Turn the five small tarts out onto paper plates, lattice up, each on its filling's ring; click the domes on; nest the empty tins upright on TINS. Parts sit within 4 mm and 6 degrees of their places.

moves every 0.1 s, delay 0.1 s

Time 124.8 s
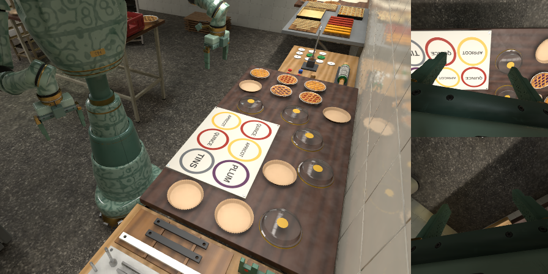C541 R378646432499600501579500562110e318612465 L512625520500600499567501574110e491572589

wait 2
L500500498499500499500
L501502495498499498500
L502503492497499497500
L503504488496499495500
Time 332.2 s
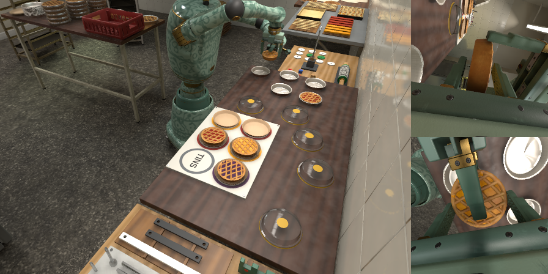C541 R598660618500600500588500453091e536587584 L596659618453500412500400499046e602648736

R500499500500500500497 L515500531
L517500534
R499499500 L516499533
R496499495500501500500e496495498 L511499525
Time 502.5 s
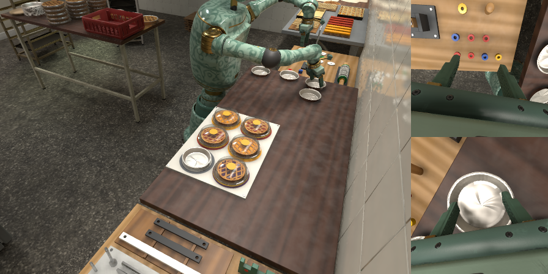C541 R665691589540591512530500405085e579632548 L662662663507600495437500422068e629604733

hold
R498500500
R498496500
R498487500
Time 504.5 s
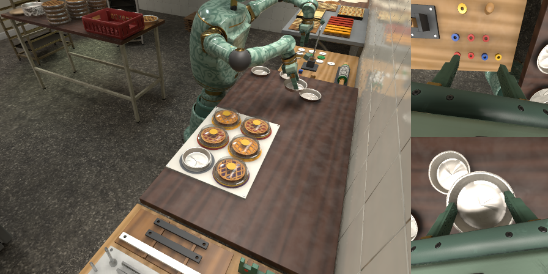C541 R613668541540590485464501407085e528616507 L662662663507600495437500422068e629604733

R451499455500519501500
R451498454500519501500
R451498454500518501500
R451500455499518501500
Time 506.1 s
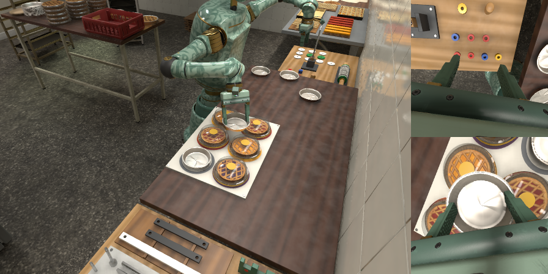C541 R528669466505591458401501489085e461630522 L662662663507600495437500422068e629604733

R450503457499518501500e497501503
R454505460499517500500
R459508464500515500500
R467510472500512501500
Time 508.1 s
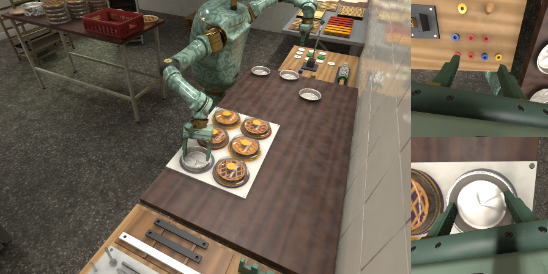C541 R490687436489590459403500525084e461632522 L662662664507600495437500422068e629604733

hold
R499501500500500500490
R499501500500500500490
R500501500500500499490
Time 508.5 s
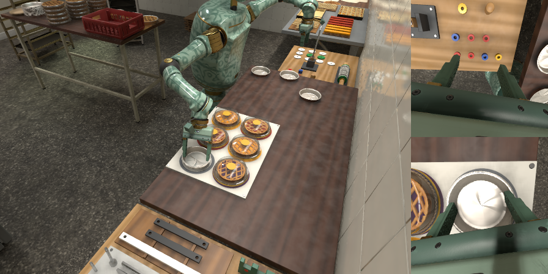C541 R490687436489590459403499525074e461632522 L662662664507600495437500422068e629604733

R500500501500500499494
R500499501
hold
hold
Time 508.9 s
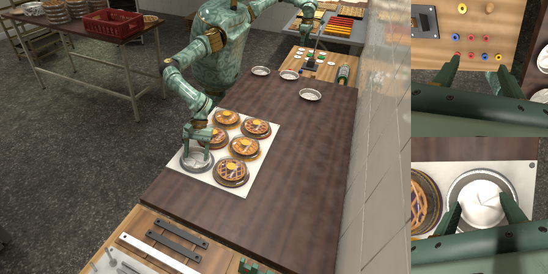C541 R490687436489591459403500526069e461632522 L662662663507600495437500422068e629604733

hold
R500496500
R500491500
R500484501
R500479504501499501500
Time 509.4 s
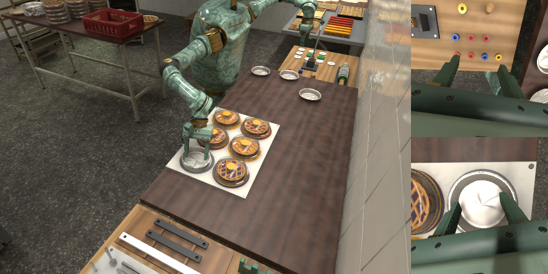C541 R490685436489591459403500526069e461632522 L662662663507600495437500422068e629604733

R503475510502496503500
R508476518504492504500
R514481529506486506500e494498504
R519486540509481508500e494499505
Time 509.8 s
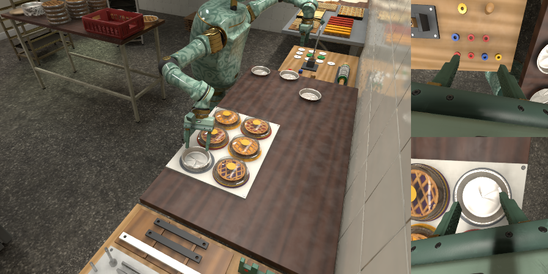C541 R493675441489592462401495517069e459630523 L662662663507600495437500422068e629604733

R524492550511477509500
R527497556513474510500
R528499559515473511500
R528499559516473510500e505491496
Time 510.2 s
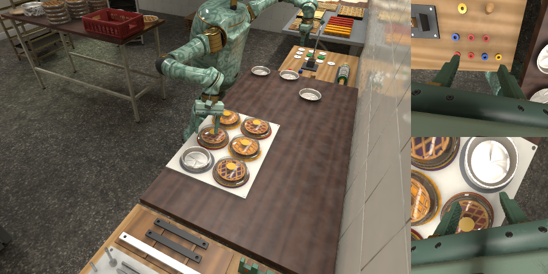C541 R504671463488596473404482480069e457627525 L662662663507600495438500422068e629604733

R528499559515473510500e507494494
R528499559515472510500e511494491
R527499560516472510500
R527499560516473510500
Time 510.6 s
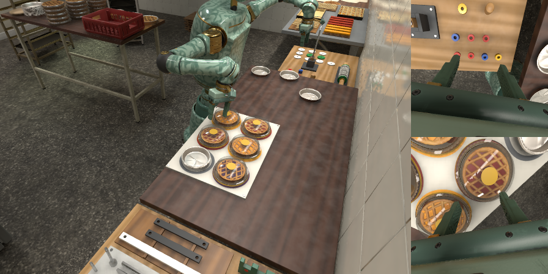C541 R516670488481597488424478439069e461624522 L661662663507600495437500422068e629604733

R527498559515473510500
R526498558515472510500
R526498559515472509500
R527498559515473508500
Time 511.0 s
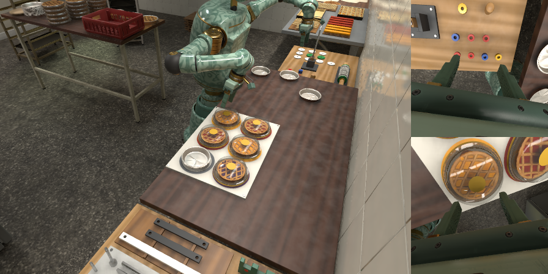C541 R528669513469595499458486410069e475624513 L662662663507600495437500422068e629604733

R528499558514472505500e550508480
R529500557514472501500
R529500557513472497500
R530502558513472493500
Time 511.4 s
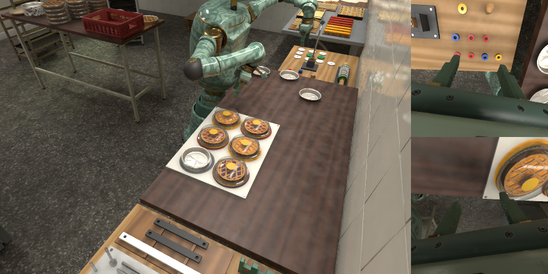C541 R540669537464593503499503400069e498627506 L662662663507600495437500422068e629604733

R531502558513473489500
R531502558514473488500
R531503559514473488500
R531503560514473488500
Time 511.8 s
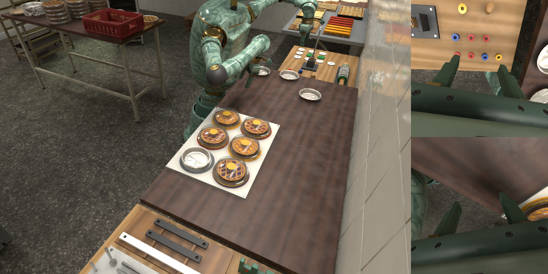C541 R554670561476597508541517410069e523635506 L662662663507600495437500422068e629604733

R531502560514473487500
R531501560513473487500e556522526
R531501560513472487500
R530501560513472487500
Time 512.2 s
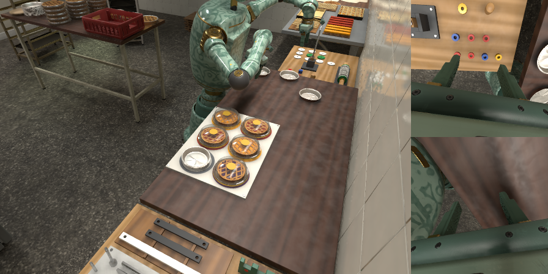C541 R568671586488598519576521438069e547644517 L662662663507600495437500422068e629604733

R530501560513473487500
R529501559513473487500
R527504554512475488500e528516534
R524508548511478490500
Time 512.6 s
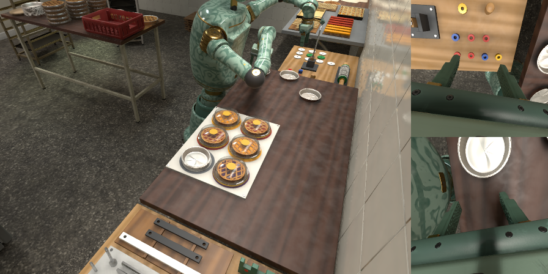C541 R581672611495594533597513478069e564649531 L662662663507600495437500422068e629604733

R518514538509483491500
R513519528506488493500
R509522518503493495500
R505522510501496496500
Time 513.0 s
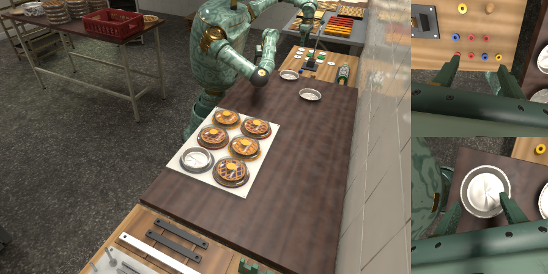C541 R588679626496591541600503501069e567654539 L662662663507600495437500422068e629604733

R502517505
R501510502501499499500
R501505501
hold
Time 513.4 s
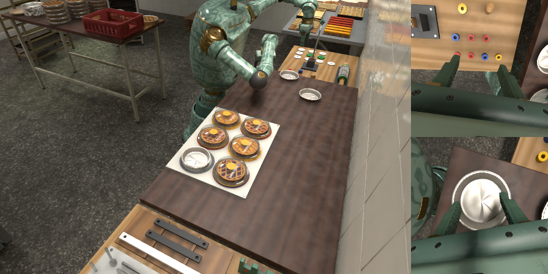C541 R589685628498591542600500505069e566657540 L662662663507600495437500422068e629604733

hold
hold
R499503501
R498507503
R498510504
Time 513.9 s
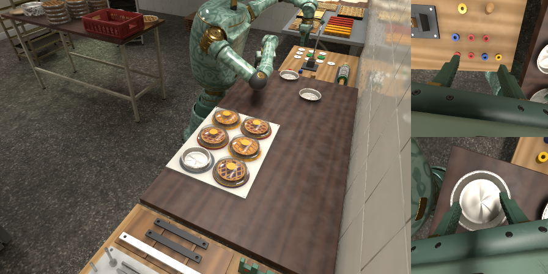C541 R589687628498591542600500504069e566658540 L662662663507600495437500422068e629604733

R498512503500500499508
R499510502
R499506500500500500509
R500503500
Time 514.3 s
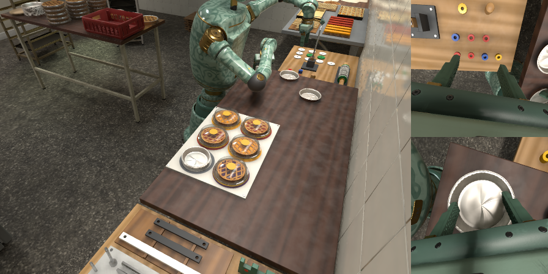C541 R589691629499590543600500504083e565660540 L662662663507600495437500422068e629604733

hold
R499499500
R499494500
R499485498
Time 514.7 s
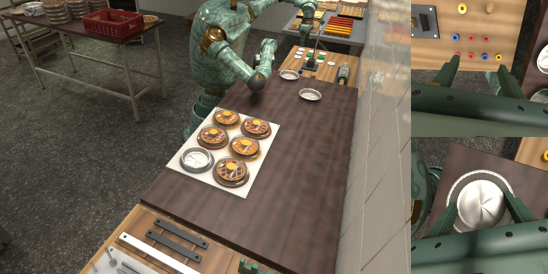C541 R589691629498590543600500504083e565660540 L662662663507600495437500422068e629604733

R498478495500502500500
R498470487500504500500e501487491
R496466478500506500500e497485485
R495468467500508500500e487485476
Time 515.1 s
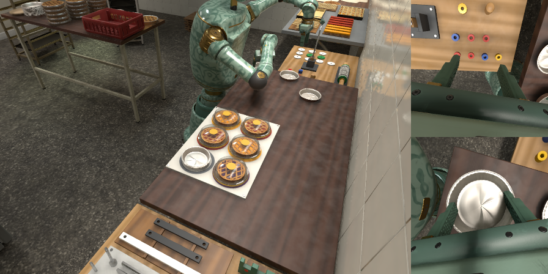C541 R588680625500591543600500500083e565654536 L662662664507600495437500422068e629604733

R493473457500511500500e476486468
R492481448499514500500e464490462
R492489443499515500500
R492494440500516500500
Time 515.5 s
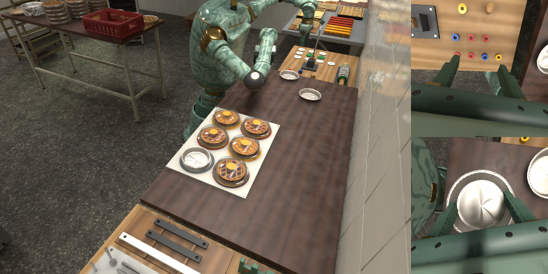C541 R585670605508591541598499482083e550650521 L662662664507600495437500422068e629604733

R491497438500516500500
R490498437500516501500
R491498437499516501500
R491498437499517500500
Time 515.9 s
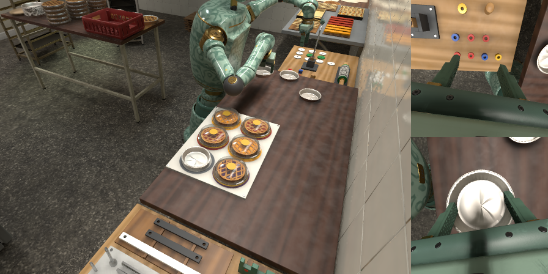C541 R581668579518590539591500459083e522646508 L662662663507600495437500422068e629604733

R491498437499517500500
R491497437500516500500
R491497437500516500500
R491497437499516500500
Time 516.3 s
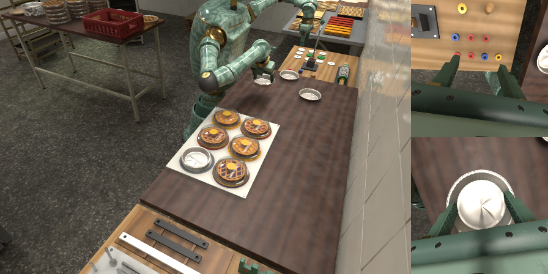C541 R577667552527590534579500438083e496637507 L662662663507600495437500422068e629604733

R490498438499517501500
R487498440499517501500
R482498442499516500500
R474499446500516500500
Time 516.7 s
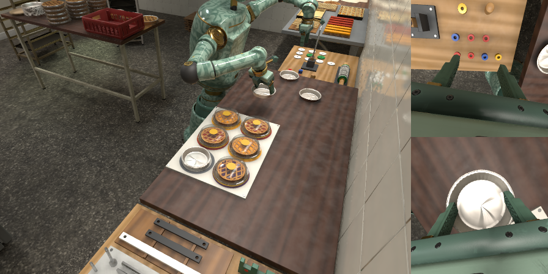C541 R572666525534591526561500421083e480625511 L662662663507600495437500422068e629604733

R467501451500516500500
R462501454499516500500
R457502455499516500500
R455502456500516500500e475477523
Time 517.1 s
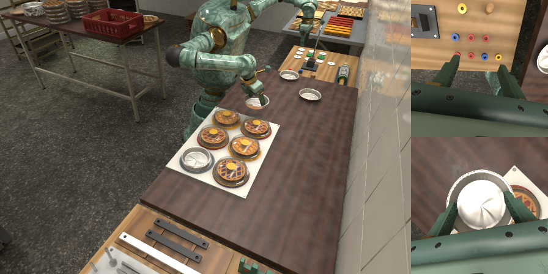C541 R557667504539591517540500408083e466609520 L662662663507600495437500422068e629604733

R455502457500517500500e479486520
R455502457500517500500
R455502457500516501500
R455502456499516501500
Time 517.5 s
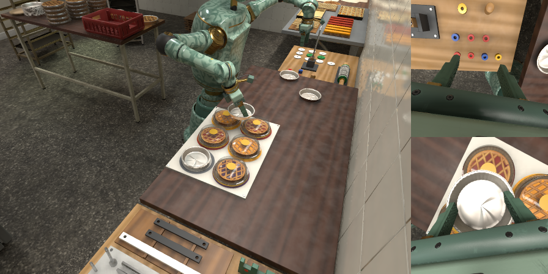C541 R536668485542590507515501401083e458604528 L662662663507600495437500422068e629604733

R455502456499516500500
R454502457500516500500
R454503457500516500500
R456504457500516501500
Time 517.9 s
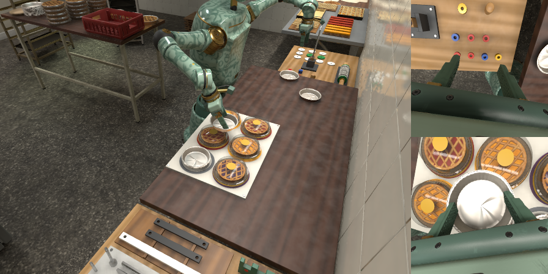C541 R516669466543590496491500400083e457604529 L661662663507600495437500422068e629604733

R457506459500516501500e504511492
R461511463500514500500
R466515467500512500500
R473518474500510501500
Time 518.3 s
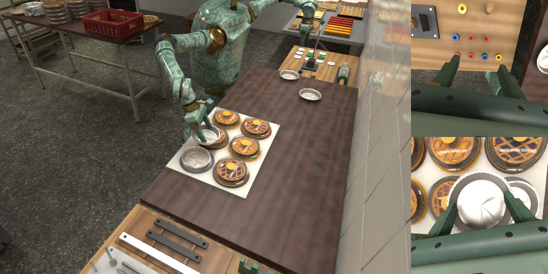C541 R498672450541590487470500405083e459609525 L661662663507600495437500422068e629604733

R481519480500508501500
R488515487500505500500
R493510492500503500500
R497505497
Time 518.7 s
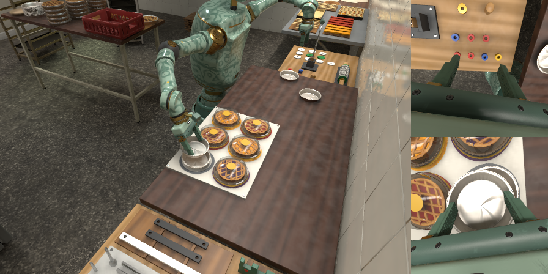C541 R490679442539590483460501408083e463614521 L662662663507600495437500422068e629604733

hold
hold
R500499500
R500500499
